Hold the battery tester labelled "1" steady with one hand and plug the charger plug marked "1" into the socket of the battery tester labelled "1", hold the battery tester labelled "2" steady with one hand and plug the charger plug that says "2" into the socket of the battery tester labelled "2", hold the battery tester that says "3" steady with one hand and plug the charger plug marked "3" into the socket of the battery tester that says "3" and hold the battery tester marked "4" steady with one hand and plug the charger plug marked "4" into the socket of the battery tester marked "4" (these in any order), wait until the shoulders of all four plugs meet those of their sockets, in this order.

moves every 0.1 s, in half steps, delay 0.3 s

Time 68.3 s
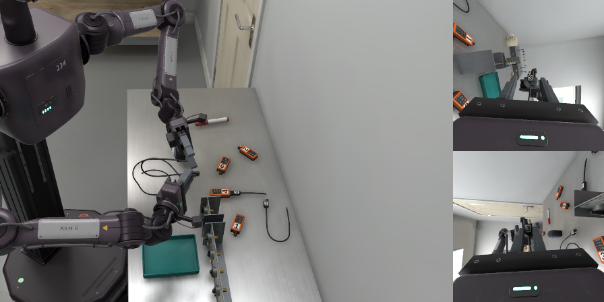C545 R502747465535508593515598486017e399724395 L504747479536504407479403488048e474703605

R485506487474496488500 L500522504522520476500
R487504486476496487500 L501522502522522476500
R485504487476494487500 L501522502519522475500
R484506490474494488500 L501524502519522475500
R486504489474492488500 L502522499519524475500
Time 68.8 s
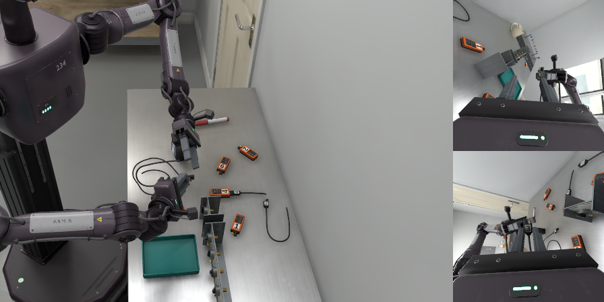C545 R499749462534526590527589464017e397715390 L504753481520518404455415474048e470699609

R485506487477492489500 L501522497518524478500
R485506487477492489500 L503522496516526477500
R485504487475490490500 L503522496516526477500e527488474
R485504487475490490500 L501522497514526478500
R485506487475490490500 L500520496514528478500
